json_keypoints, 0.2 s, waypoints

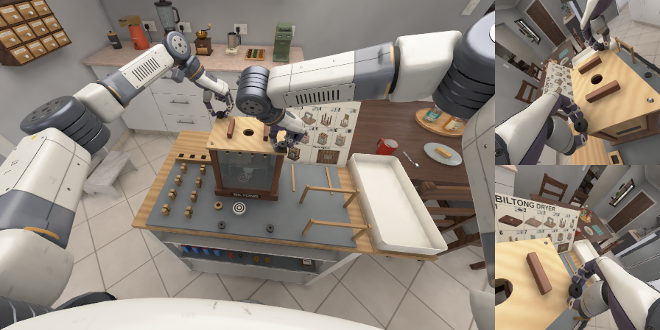R 540 -51 313, 0 0 -100, 51 -86 0, 27, tips 15 27 124, 24 69 125, 5 68 125, -10 43 56, -22 42 51. L 676 166 313, 0 1 -100, -19 98 1, 26, tips 14 -26 124, 24 -67 125, 5 -67 125, -10 -43 56, -22 -42 51. Base. Head 6 50. Camera 127 9 692, 64 7 -76, 11 -99 0
{"right": {"points": [539.6, -50.9, 432.6, 527.8, -31.1, 312.5, 551.9, -71.2, 312.6], "thumb": [15.4, 26.6, 124.3], "index": [24.1, 68.7, 125.3], "middle": [5.5, 68.1, 125.1], "ring": [-9.7, 43.3, 55.6], "little": [-22.0, 41.9, 50.8]}, "left": {"points": [676.8, 165.7, 433.5, 672.0, 189.2, 313.6, 680.8, 143.6, 313.3], "thumb": [13.9, -25.7, 123.8], "index": [23.7, -67.3, 125.1], "middle": [5.4, -66.9, 125.0], "ring": [-9.7, -43.1, 55.8], "little": [-21.9, -42.2, 50.7]}, "base": [0.0, 0.0, 0.000], "head": [0.107, 0.867]}

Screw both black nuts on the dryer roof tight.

{"right": {"points": [538.5, -51.1, 433.6, 516.2, -36.2, 313.5, 561.5, -66.3, 313.6], "thumb": [14.6, 22.1, 124.3], "index": [24.1, 70.7, 125.3], "middle": [6.5, 71.1, 125.1], "ring": [-9.7, 41.3, 61.6], "little": [-21.0, 39.9, 55.8]}, "left": {"points": [676.3, 166.0, 433.2, 660.3, 186.8, 313.4, 690.9, 146.1, 313.0], "thumb": [14.0, -23.6, 123.9], "index": [23.7, -69.6, 125.0], "middle": [5.4, -69.5, 125.0], "ring": [-9.9, -42.4, 56.1], "little": [-21.5, -42.3, 50.6]}}
